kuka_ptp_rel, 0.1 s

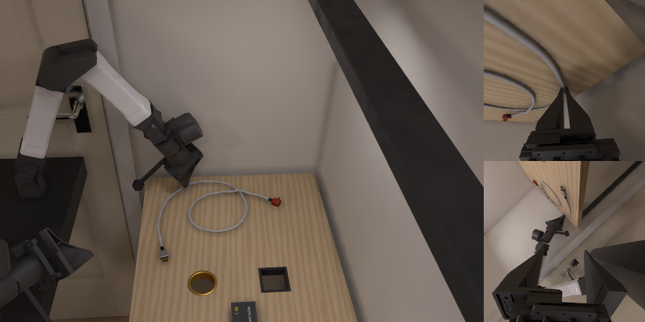R joints 70 -1 164 -57 100 -41, 236 22 130, 48 83 -27, -72 20 -66, 75. L joints -8 25 121 8 103 25, 444 373 14, 39 28 -88, -59 81 -1, 5. Camera 512 -607 919, 7 76 -64, 100 -8 3

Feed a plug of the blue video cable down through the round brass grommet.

L: PTP_REL {A1 0.00, A2 0.00, A3 0.00, A4 0.00, A5 0.02, A6 0.06}
L: GRIP(0.0)
